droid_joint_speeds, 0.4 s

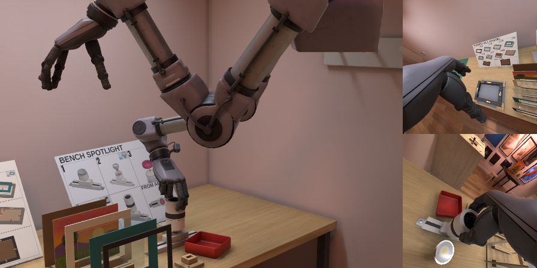R joints 22 15 54 38 -106 -140, 392 -346 133, 1 1 -100, -66 75 0, 51, tips 15 13 124, 23 80 125, 5 79 125, -12 43 56, -28 40 51. L joints 28 -16 124 163 114 171, 511 93 534, 0 0 -100, -100 0 0, 96, tips 15 12 123, 26 -105 124, 5 -106 125, -16 -106 122, -40 -102 103. Torso joints 744. Base. Camera 119 1152 632, 12 -97 -19, -99 -13 -1

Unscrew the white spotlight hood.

[0.17, -0.25, -0.33, -0.85, -0.12, -1.08, 0.62, -0.007, -0.059, 0.018, 0.002, 0.031, 0.005, 0.000, 0.031, 0.009, 0.000, 0.000, 0.000, 0.000, 0.000, 0.000, 0.00, 0.00, 0.00, 0.00, 0.00, 0.00, 0.00, 0.000, 0.000, 0.000, 0.000, 0.000, 0.000, 0.000, 0.000, 0.000, 0.000, 0.000, 0.000, 0.000, 0.000, 0.000, 0.000, 0.000, 0.000, 0.000]
